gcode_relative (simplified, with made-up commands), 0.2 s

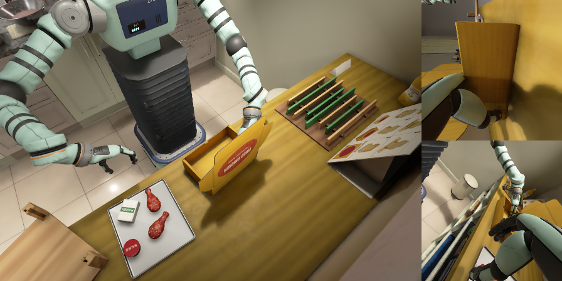R 504 -339 854, 12 6 -99, 12 99 7, 58, tips 13 4 104, 18 74 105, 3 75 105. L 673 54 766, 70 -8 -71, -6 98 -17, 4, tips 10 -33 103, 18 -48 104, 4 -49 105. Base. Camera 940 -304 1445, -47 33 -82, 60 80 -3

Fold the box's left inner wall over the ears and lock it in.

T1 G91 G1 X0.9 Y-0.2 Z-0.7 A0.0 B0.0 C0.0 S58.8
T2 G91 G1 X0.0 Y-0.9 Z12.1 A-0.6 B0.9 C0.2 S3.9
T2 M100 (thumb) -3.0 8.2 2.1
T2 M100 (index) 0.0 -4.0 1.1
T2 M100 (middle) 0.0 -5.0 2.0
